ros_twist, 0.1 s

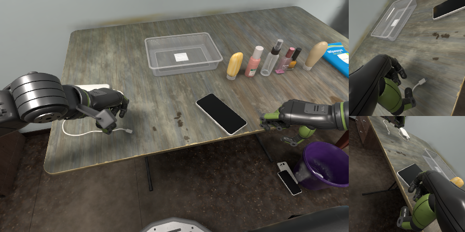R 293 -332 769, 13 20 -97, 68 70 23, 19, tips 16 23 106, 17 71 107, 7 44 74, -10 40 66, -21 39 60. L 418 61 782, 1 -2 -100, -81 59 -2, 11, tips 17 -29 106, 18 -65 108, 6 -43 74, -10 -40 66, -21 -39 60. Camera 93 -18 1192, 60 -14 -79, -23 -97 0

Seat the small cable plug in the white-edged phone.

right_twist: {linear: {x: -0.039, y: -0.003, z: -0.021}, angular: {x: 0.00, y: 0.00, z: 0.00}}
right_gripper: {position: 0.020}
right_thumb: {thumb_x: 0.000, thumb_y: 0.000, thumb_z: 0.000}
right_index: {index_x: 0.000, index_y: 0.000, index_z: 0.000}
right_middle: {middle_x: 0.000, middle_y: 0.000, middle_z: 0.000}
right_ring: {ring_x: 0.000, ring_y: 0.000, ring_z: 0.000}
right_little: {little_x: 0.000, little_y: 0.000, little_z: 0.000}
left_twist: {linear: {x: -0.023, y: -0.046, z: -0.012}, angular: {x: -0.01, y: -0.06, z: 0.07}}
left_gripper: {position: 0.011}
left_thumb: {thumb_x: 0.000, thumb_y: 0.000, thumb_z: 0.000}
left_index: {index_x: 0.000, index_y: 0.000, index_z: 0.000}
left_middle: {middle_x: 0.000, middle_y: 0.000, middle_z: 0.000}
left_ring: {ring_x: 0.000, ring_y: 0.000, ring_z: 0.000}
left_little: {little_x: 0.000, little_y: 0.000, little_z: 0.000}
